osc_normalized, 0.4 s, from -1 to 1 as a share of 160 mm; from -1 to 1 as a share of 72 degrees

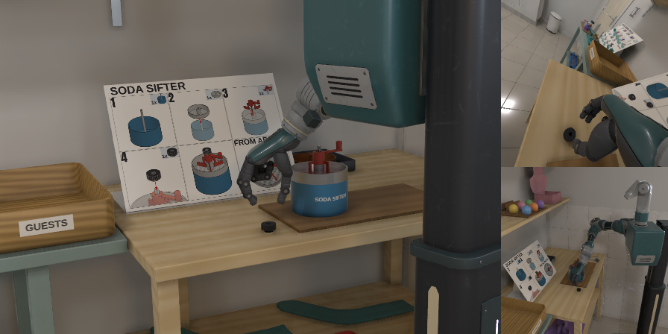R 404 -46 70, 0 0 -100, 64 77 0, 39, tips 15 20 124, 23 74 125, 6 74 125, -10 41 66, -21 39 59. Base. Camera -696 827 466, 77 -59 -23, -61 -79 -3

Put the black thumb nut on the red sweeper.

[-0.001, 0.004, -0.035, -0.002, 0.003, 0.012, 0.19, 0.000, 0.000, 0.000, 0.000, 0.000, 0.000, 0.000, 0.000, 0.000, 0.000, 0.000, 0.000, 0.000, 0.000, 0.000, 0.000, 0.000, 0.000]
